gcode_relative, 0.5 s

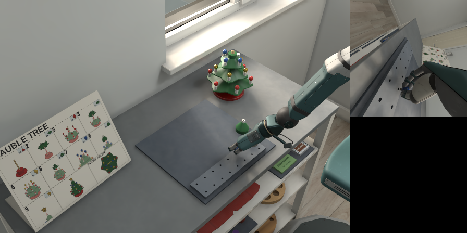R 423 290 52, 50 -13 -86, 28 96 2, 8, tips 14 35 124, 23 56 125, 6 61 126. Camera -146 1190 1195, 52 -52 -68, -71 -71 0

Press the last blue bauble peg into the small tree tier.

G91 G1 X0.0 Y0.0 Z-11.1 A0.0 B0.0 C0.0 S0.0
